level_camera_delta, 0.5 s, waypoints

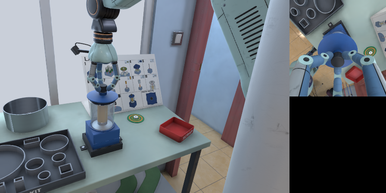R -119 259 625, 0 100 0, 55 0 83, 23, tips 0 -20 146, 17 9 146, -17 10 146. Camera 503, 4 41 91, 99 -10 0

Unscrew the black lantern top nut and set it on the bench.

R500499500500364501485t500512494i485491491m516491491
